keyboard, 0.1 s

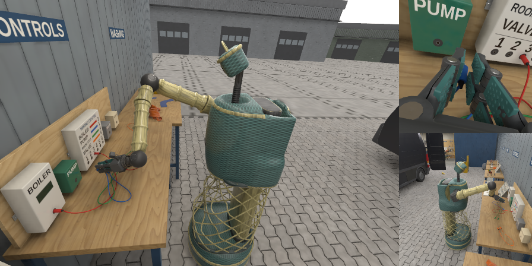R -492 642 764, -93 36 11, 11 -1 99, 13. Base. Camera 753, 3 47 88, 100 -6 0

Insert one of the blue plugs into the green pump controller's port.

> a3 f5 s10 q3 x13
